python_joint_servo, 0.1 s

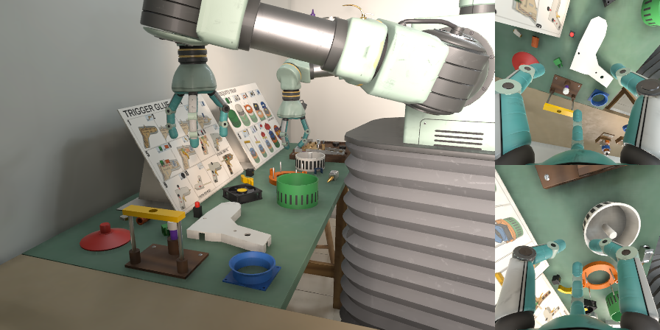R joints 89 45 -94 73 -122 103 26, 583 -347 85, 0 -1 -100, -87 50 0, 42, tips 0 -29 146, 25 14 147, -25 14 147. L joints 110 38 -101 96 -110 110 -92, 514 204 220, 0 0 -100, -40 -92 -1, 109, tips 0 63 147, 54 -31 147, -54 -31 147. Torso joints 278. Base. Camera -61 838 385, 55 -79 -27, -82 -57 -3
right.servo_j([1.555, 0.777, -1.642, 1.277, -2.126, 1.800, 0.460])
right.gripper.move(0.042)
right.move_thumb(0.000, -0.029, 0.146)
right.move_index(0.025, 0.014, 0.147)
right.move_middle(-0.025, 0.014, 0.147)
left.servo_j([1.914, 0.666, -1.757, 1.677, -1.926, 1.912, -1.614])
left.gripper.move(0.109)
left.move_thumb(0.000, 0.063, 0.147)
left.move_index(0.054, -0.031, 0.147)
left.move_middle(-0.054, -0.031, 0.147)
torso.move(0.278)
base.move(0.000, 0.000, 0.000)

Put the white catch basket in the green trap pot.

right.servo_j([1.558, 0.796, -1.644, 1.310, -2.125, 1.800, 0.448])
left.gripper.move(0.110)
left.move_thumb(0.000, 0.063, 0.146)
left.move_index(0.055, -0.031, 0.147)
left.move_middle(-0.055, -0.031, 0.147)
